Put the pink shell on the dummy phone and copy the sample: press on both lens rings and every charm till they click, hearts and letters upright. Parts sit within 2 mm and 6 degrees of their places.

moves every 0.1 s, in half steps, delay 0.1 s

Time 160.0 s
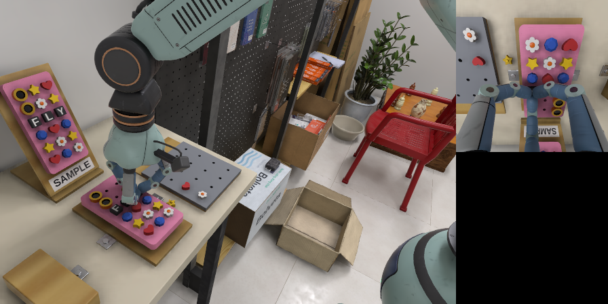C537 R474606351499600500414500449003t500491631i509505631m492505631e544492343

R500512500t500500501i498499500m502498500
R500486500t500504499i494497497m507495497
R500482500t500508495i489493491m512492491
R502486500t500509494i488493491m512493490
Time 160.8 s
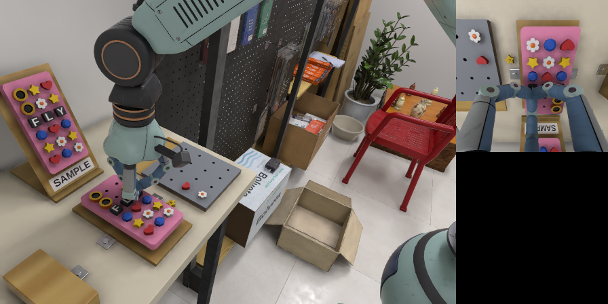C537 R474603351500600500414500449002t500490632i508504631m492504631e545491343

R506490499500500498500t500477505i525515510m475515510
R511484495497500497500t500472512i531518514m471517513
R513480495497500495500t500464513i530518512m466519512
R514478497497500495500t500463508i532518505m465520505
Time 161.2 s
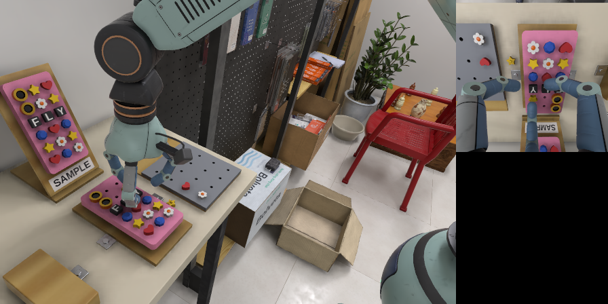C537 R476602351501600499414501449054t500467638i531518641m469518641e546490343

R514476497497500495500t500463503i527516502m473515502
R518476496497500495500t500476500i521512500m481511500
R518476496497500495500t500487499m491505499
R516478496497500495500
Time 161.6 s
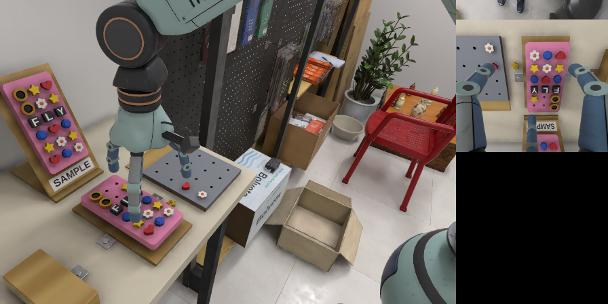C537 R479597350505600497414503449139t500422648i567539647m433539647e548487342

R516480496496500493500
R516484496496500493500
R516492496497500495500
R516498496497500495500
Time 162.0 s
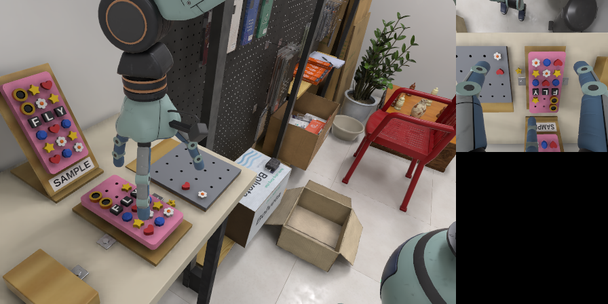C537 R483592349510599494414506449142t500418646i571541647m430541646e550485343

R518500496497500495500
R518500496497500495500
R516500496497500495500
R516500496497500495500
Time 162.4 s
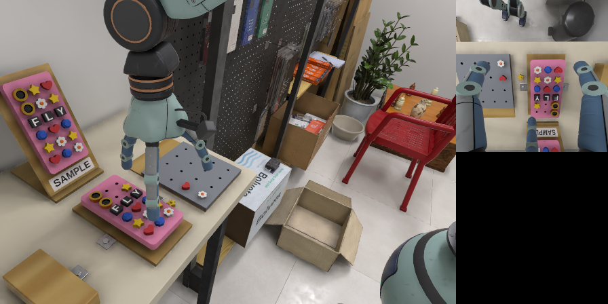C537 R487592348513599492414508449142t500418646i571541647m429541646e551484343

R515500494496500493500
R515500494496500493500
R516500496497500495500
R516500496497498495500
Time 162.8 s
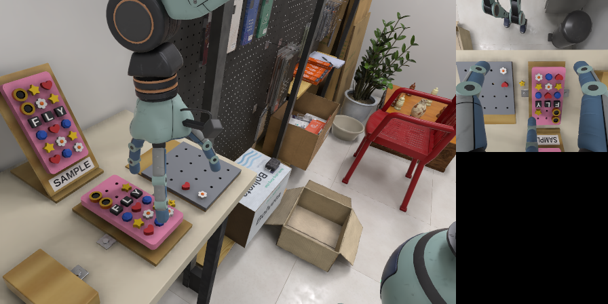C537 R490592347518598490415510449142t500418646i571541647m429541646e551484343

R518500496497498495500
R516502496497500495500
R516500496499500494500
R516500496499500494500
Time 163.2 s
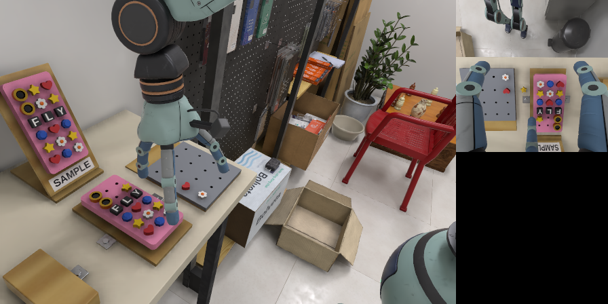C537 R494592346522597487415513448142t500418646i571541647m429541646e552483343

R515500494497500495500
R518500496497500495500
R518500496497500495500
R516500496497500495500
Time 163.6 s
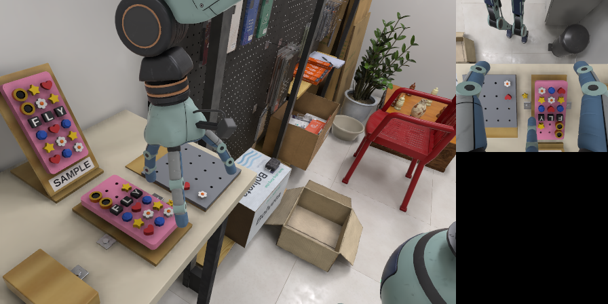C537 R497592345526596486416515448142t500418646i571541647m429541646e552483343

R516500496496500493500
R516500496496500493500
R516500496497500495500
R516500496497500495500
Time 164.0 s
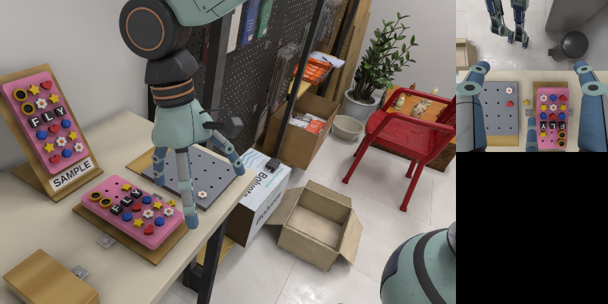C537 R501592344530594483417517448142t500418646i571541647m429541646e552483344

R518500496497500495500
R518502496497500495500
R516500496497500495500
R514500497497500495500
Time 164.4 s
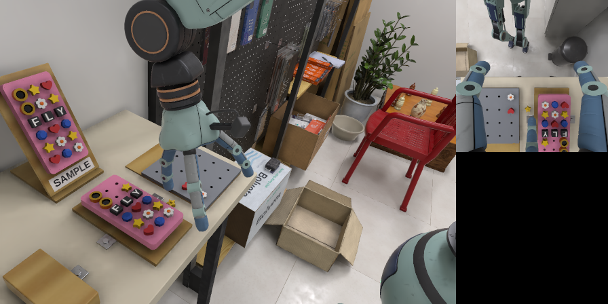C537 R505592343534592481417520447142t500418646i571541647m429541646e553483344

R510500498
R507502496499500496500
R505502497
R502504500
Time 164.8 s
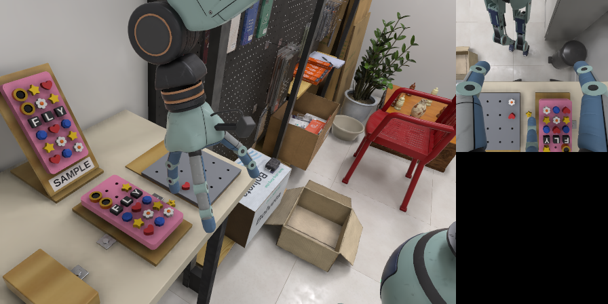C537 R507592342536591480418521447142t500418646i571541647m429541646e553483344

R500506500
R500510500
R500514500
R500516500
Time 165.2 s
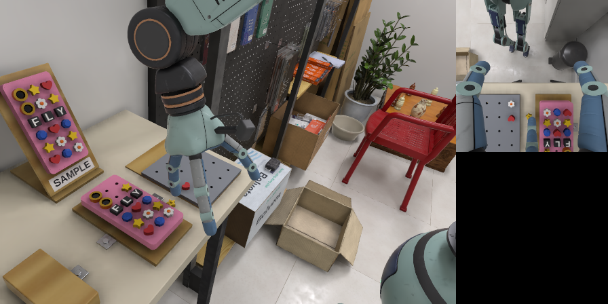C537 R507593342537591480418521447142t500418646i571541647m429541646e552483344

R500516500
R500516500
R500514500
R500510500
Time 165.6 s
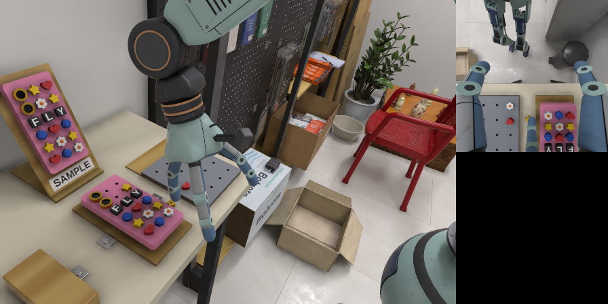C537 R507597342537591480418521447142t500418646i571541647m429541646e550485345

R500506500
hold
hold
hold
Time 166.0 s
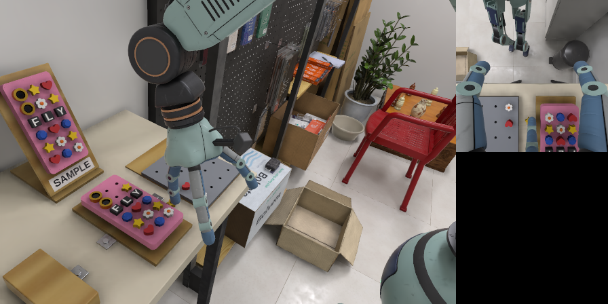C537 R507598342537591480418521447142t500418646i571541647m429541646e550486345

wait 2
R500508500
R500516500
R500520500
R500518500
R500514500
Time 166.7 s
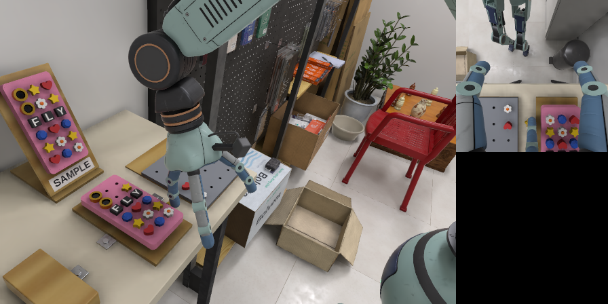C537 R507601342537591480418521447142t500418646i571541647m429541646e549487345

R499508502
R497504505
R496500507
R496500511
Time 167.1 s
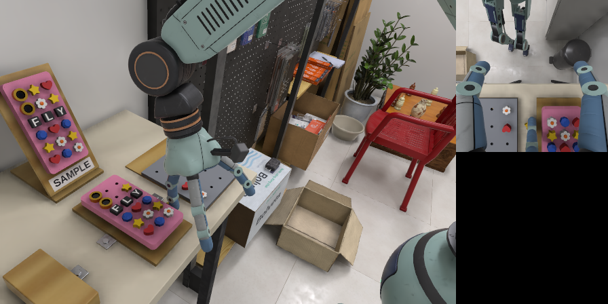C537 R507603343537591480418521447142t500418646i571541647m429541646e548489346

R497500513
R497500515
R497500515
R497500515
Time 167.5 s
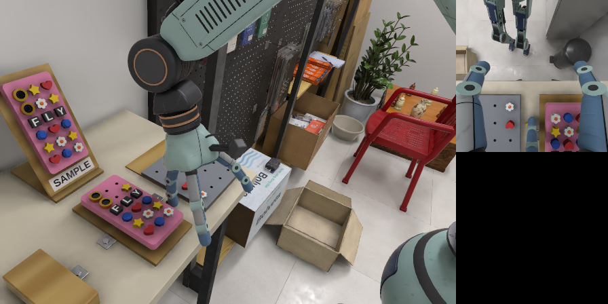C537 R506603346537591480418521447142t500418646i571541647m429541646e547489347

R497500515
R495500514
R490500511
R487500507
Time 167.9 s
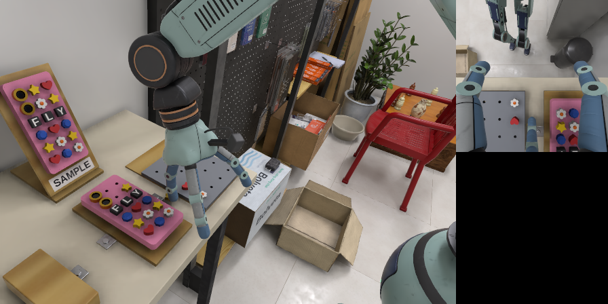C537 R506603349537591479418521447142t500418646i571541647m429541646e547490348

R489500507
Rm496503499
Rm493505498
R496502501m492506497
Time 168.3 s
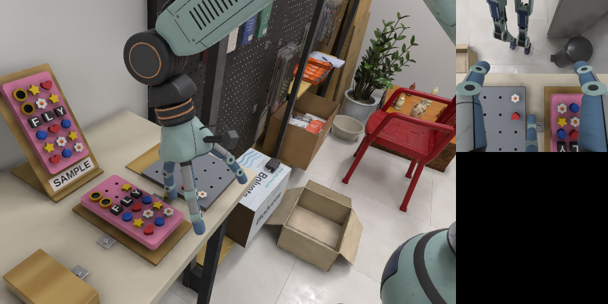C537 R504603350537591480418522447142t500418646i571541647m435537649e546491349

Rm491506496
Rm490507495
Rm488508494
Rm487509493
Rm486510493
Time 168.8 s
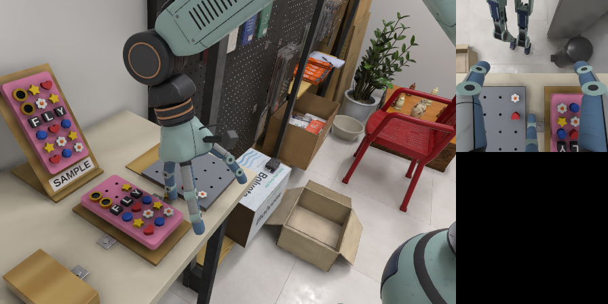C537 R504603350537591480418522447142t500418647i571541647m435537649e546492349

R498502500m485510492
R503502497m484511492
R509502494m484511491
R510502491m485511491
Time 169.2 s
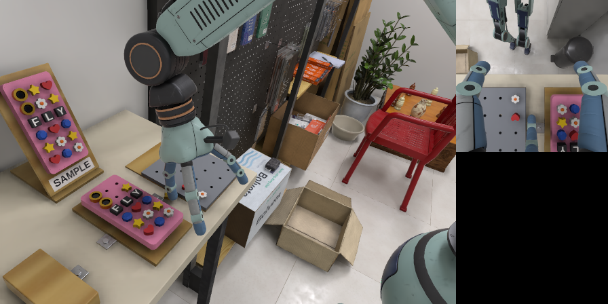C537 R505603349537591480418522447142t500418647i571541647m432538648e546491349

R508502490
R497500486m490508493
R488500484m492507494
R483502488m494506495
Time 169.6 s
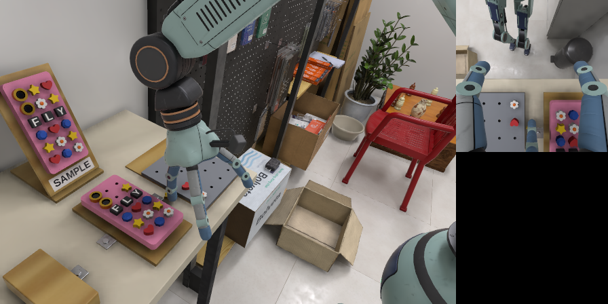C537 R506603347537591480418522447142t500418646i571541647m425543645e547490348

R480502494m494505496
R482502502m493504496
R488502503m504497503
R494500501m508494505
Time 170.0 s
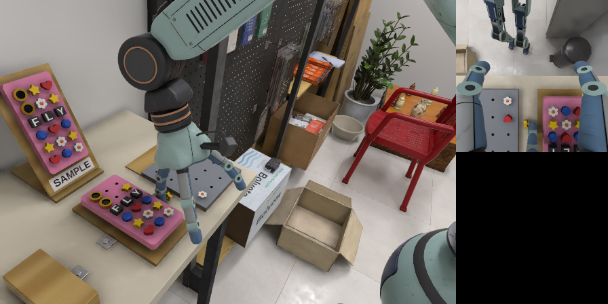C537 R503603346537591480418522447142t500418646i571541647m420548641e546491347

Rm508494505
Rm505496503
hold
hold
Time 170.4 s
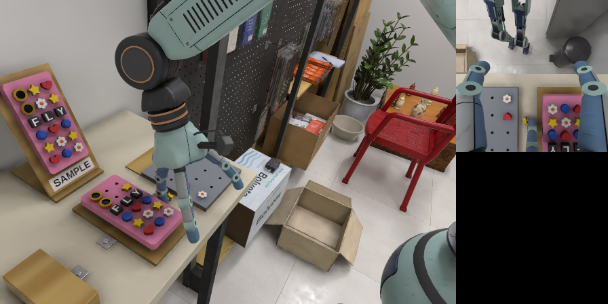C537 R502603346537591480418521447142t500418646i571541647m428542646e545492347

hold
hold
R500492498
R501484498
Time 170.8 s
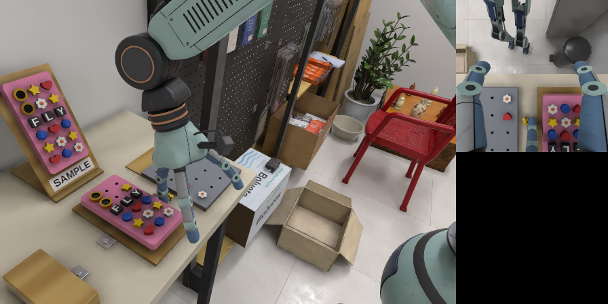C537 R502602346537591480418521447142t500418647i571541647m429541647e546492347

R501478498
R502476501
R503480512
R506486523
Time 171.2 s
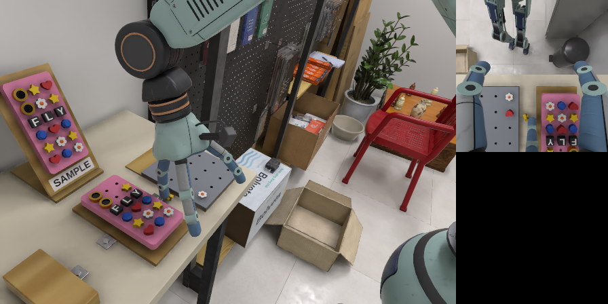C537 R502598347537591480418521447142t500418647i571541647m429541647e548489347

R506496534
R506504535
R504512524
R502514510
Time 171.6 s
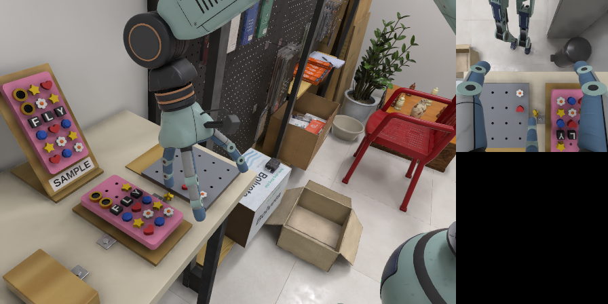C537 R504598353537591479418521447142t500418647i571541647m429541647e548489349

R500512502
R500508498
R499506496
R498504492
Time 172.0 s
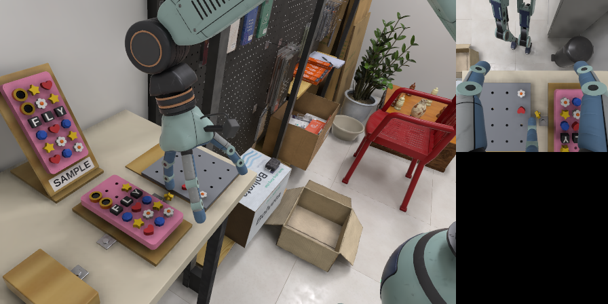C537 R504600353537591480418521447142t500418647i571541647m429541647e547491350

R498502490
R500502490
R500500492
R498500492
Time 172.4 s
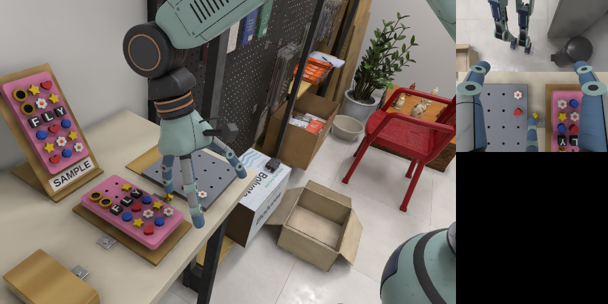C537 R503601351537591480418522447142t500418647i571541647m429541647e547491349

R498500492
R498498492
R499492496
R502486501
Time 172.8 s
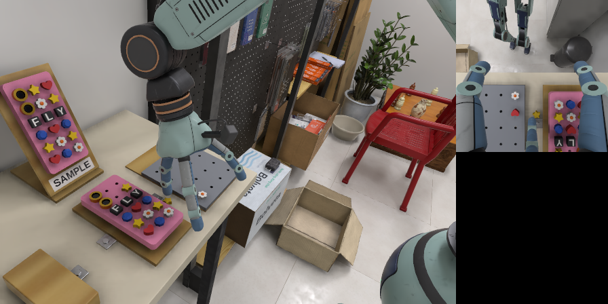C537 R503600350537591480418521447142t500418647i571541647m429541647e547490348

R505484511
R508488517
R505494511
hold
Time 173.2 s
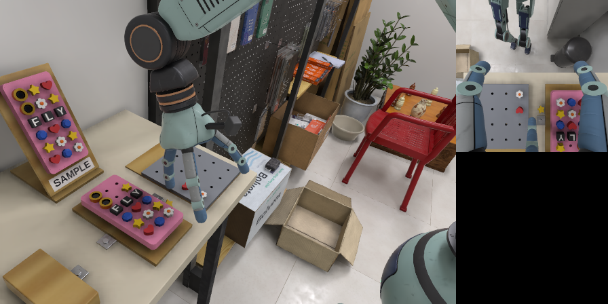C537 R504597352537591480418521447142t500418647i571541647m429541647e548489349

R500500502
hold
R500500500
hold
hold
